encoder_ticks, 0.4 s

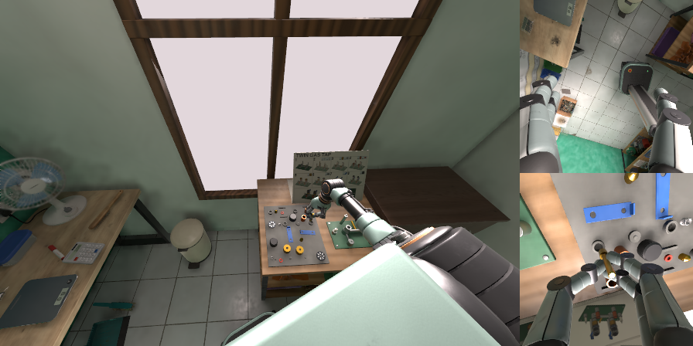R joints 2 37 73 46 -74 -70, 424 -477 72, 8 12 -99, 54 83 15, 0, tips 0 -8 144, 12 8 147, -12 2 144. L joints 25 82 114 -87 115 -63, 389 452 521, 1 -1 -100, 0 -100 1, 126, tips 0 75 145, 12 -74 147, -12 -74 147. Torso joints 899. Base. Head -26 46. Camera 126 -35 862, 63 -30 -72, -43 -90 0
2067,2472,2874,2575,1202,1256,0,0,-8,144,12,8,147,-12,2,144,2327,2978,3347,1061,3352,1328,126,0,75,145,12,-74,147,-12,-74,147,899,0,0,2048,1755,2570

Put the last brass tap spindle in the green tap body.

2048,2506,2937,2602,1171,1294,0,0,-2,141,12,-1,143,-12,0,143,2327,2978,3347,1061,3352,1328,126,0,75,145,12,-74,147,-12,-74,147,899,0,0,2048,1756,2570
